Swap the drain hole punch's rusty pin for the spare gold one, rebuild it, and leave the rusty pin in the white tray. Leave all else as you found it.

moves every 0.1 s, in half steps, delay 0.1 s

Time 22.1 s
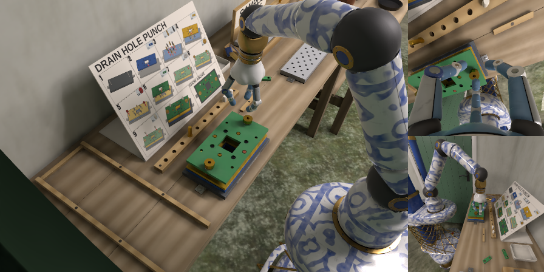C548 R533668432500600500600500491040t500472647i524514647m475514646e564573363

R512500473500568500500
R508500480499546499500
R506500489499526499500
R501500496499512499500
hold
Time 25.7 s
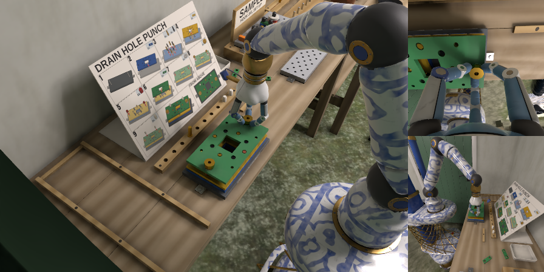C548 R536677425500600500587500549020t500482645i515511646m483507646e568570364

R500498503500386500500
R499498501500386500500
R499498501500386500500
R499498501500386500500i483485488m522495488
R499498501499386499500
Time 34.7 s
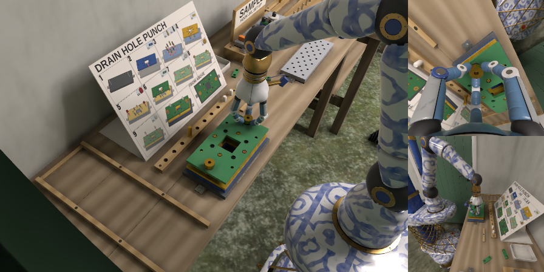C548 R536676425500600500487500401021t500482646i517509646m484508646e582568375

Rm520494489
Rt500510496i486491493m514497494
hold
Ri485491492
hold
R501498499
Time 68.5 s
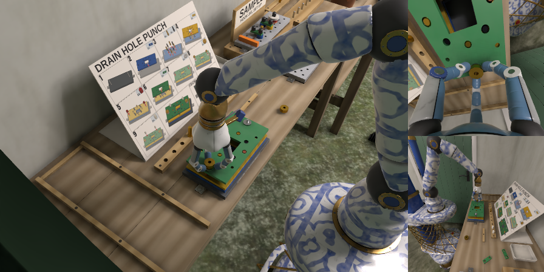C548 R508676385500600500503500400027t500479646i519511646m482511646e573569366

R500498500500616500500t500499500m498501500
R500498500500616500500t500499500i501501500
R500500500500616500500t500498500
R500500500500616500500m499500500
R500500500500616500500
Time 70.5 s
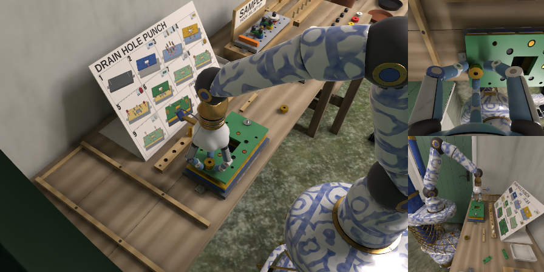C548 R508676385500600500596500529033t500475646i521512647m479512646e567570351

R500500500500566500500
hold
hold
R500498500500500500500
hold
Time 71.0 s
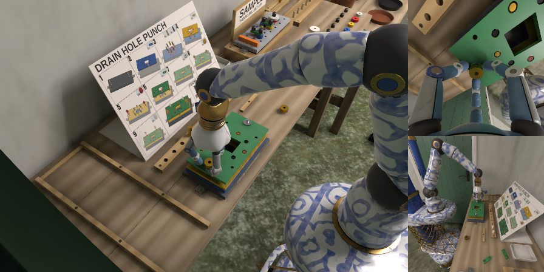C548 R508676385500600500598500478033t500475646i521512647m479512646e566570349

hold
Rt500502500i498499500m502499500
R501500501500498500500t500504500i496498500m504498500
hold
Rt500504500i496498500m504498500
R500498500500498500500t500504500i496498500m504498500
Rt500504500i496498500m501500500
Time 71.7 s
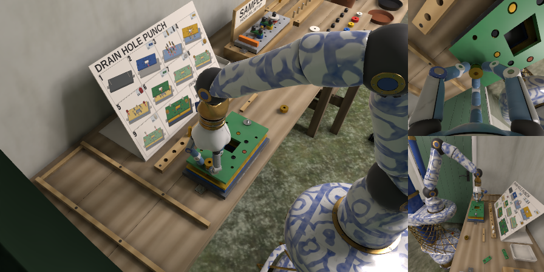C548 R508676385500600500598500479026t500479646i518510647m482510647e567570349

R500500500500494500500t500502499i495497498m505497498
R500500500500484500500t500508496i488493493m513493493
R501500499500446500500t500510494i486491491m516491491
R501500499500406500500t500510495i487492492m515492492
R500498500500388500500t500511495i486492492m515492492
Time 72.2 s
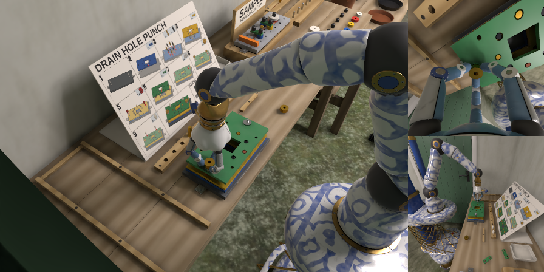C548 R508676385500600500600500500022t500481646i516509646m483509646e567570350

R500498500500384500500t500512494i484492491m517491491
R500498500500386500500t500514494i482491490m519490490
R500498500500384500500t500515493i481490489m520490489
R500498500500384500500
R500498500500384500500t500514493
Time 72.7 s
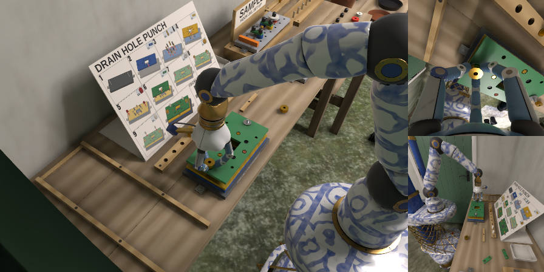C548 R508676385500600500546500589021t500481646i516509646m484509646e569569354

R501498501500384500500
R501498501500384500500
R501498501500386500500
R501498501499386499500
R501498501499384499500
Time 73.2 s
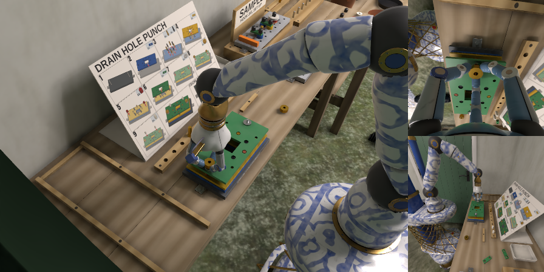C548 R508676385500600500441500581021t500481646i516508646m484509646e571569358

R501498501500384500500
R500498500500384500500
R499498501500386500500
R500498503500384500500i481491489m519488488
R500498503500384500500
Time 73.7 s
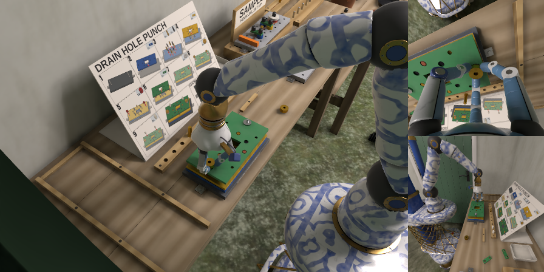C548 R508676385500600500401500483021t500481646i516508646m484509646e572569362

R499498501500386500500
R499498501500384500500
R499498501500384500500
R499498501500384500500
R499498501500384500500
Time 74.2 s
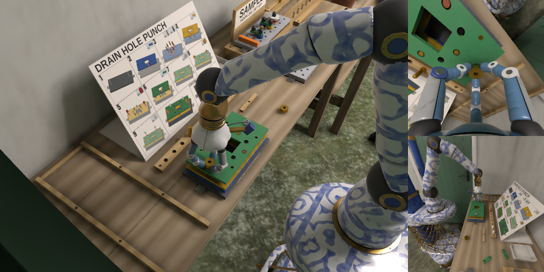C548 R508676385500600500471500404021t500482645i516509646m484509646e573569365

R500498500500392500500
R500498500500434500500
R500498500500478500500
hold
hold
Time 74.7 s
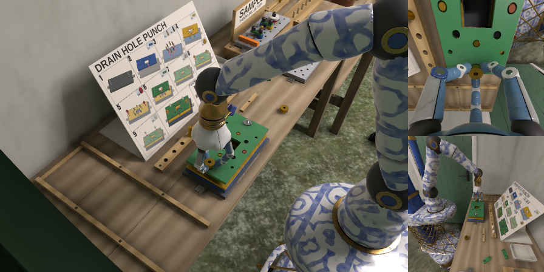C548 R508676385500600500544500410021t500482645i515509646m483509646e574569368

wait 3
R499496499
hold
hold
R499498499t500507497i490495495m510494495
Rt500499500i499500500m501500500
Ri501500500m499500500e497498492
R497498500500510500500t500499500i501501500m499501500
R499500499501548501500t500499500i501501500m498501500
R500500500500586500500t500498500i501501499m498501500
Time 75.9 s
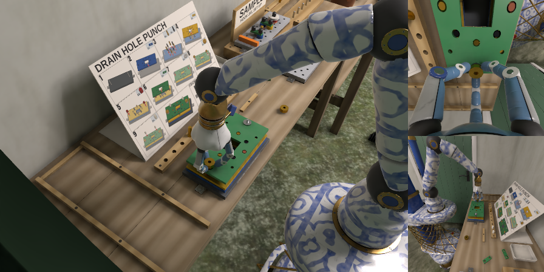C548 R508676385500600500541500409025t500479646i518510647m482510646e574569367

R500500500500604500500i500501499m498501500
R500500500500606500500t500499500
R500498500500606500500t500499500i502501500m498501500
R500500500500606500500i501501500
R500500500500608500500t500499500i501501500
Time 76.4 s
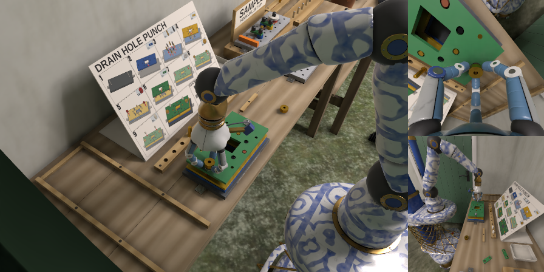C548 R508676385500600500451500413029t500478646i519511646m480511646e573569364

R500500500500608500500t500499500i501501500m499501500
R500498500500606500500
R500498500500608500500t500499500
R501500501500608500500
R501500501500606500500
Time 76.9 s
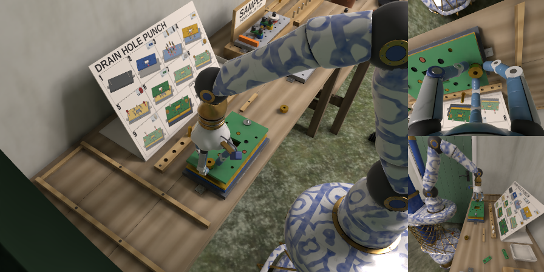C548 R508676385500600500400500498032t500476646i521512646m479512646e572569361

R500500500500606500500
R500500500501608501500
R500500500501606501500
R500498500500608500500
R500500500500608500500
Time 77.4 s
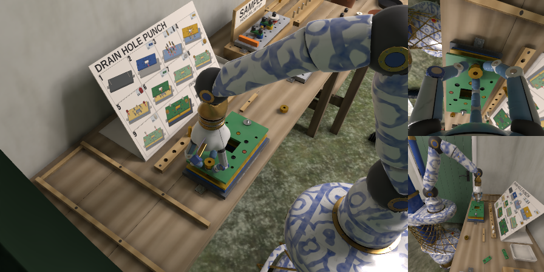C548 R508676385500600500447500585033t500476646i521512646m479512646e571569358

R500500500500606500500
R501500499499606501500
R500500500500606500500
R500498500500608500500
R500498500501608501500e493502479
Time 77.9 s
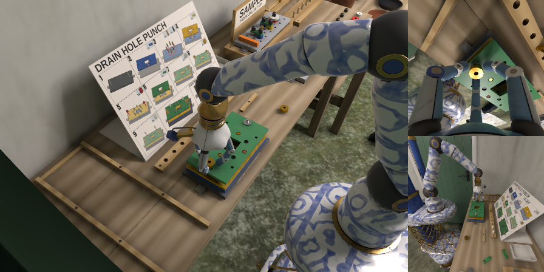C548 R508676385500600500545500589033t500476646i521512646m479512646e569569355

R500500500500606500500
R500500500500606500500
R501500501500608500500
R501500499500600500500
R500500500501562499500
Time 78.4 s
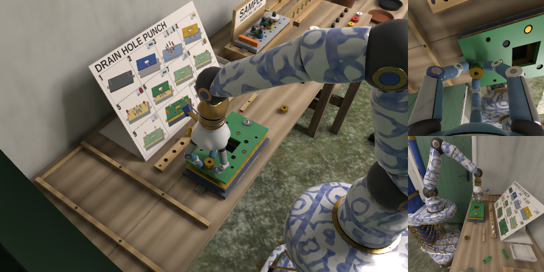C548 R508676385500600500600500506033t500476646i521512646m479512646e567570350

hold
R500500500500502500500
hold
Rt500501500i499499500m502499500
R500498500t500504500i497498500m504498500
hold
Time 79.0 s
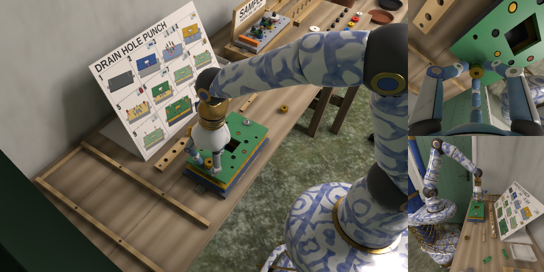C548 R508676385500600500598500479032t500476646i521512646m479512646e566570349

R501498501500498500500t500504501i497498501m504498500
Rt500504500i497498500m504498500
R500500500500498500500t500502500i496498500m504498500
R500500500500498500500t500499500i495498500m500500499
R500500500500494500500t500506497i493496496m508496496
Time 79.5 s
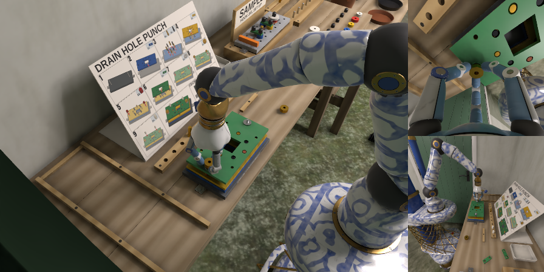C548 R508676385500600500598500480024t500480647i518510647m483510647e567570349

R500500500500484500500t500513495i486492492m515491492
R500500500500446500500t500513495i486492492
R500500500500406500500
R500498500500388500500t500511495i486490492m516493492
R500498500500386500500t500513494i485489491m519492491
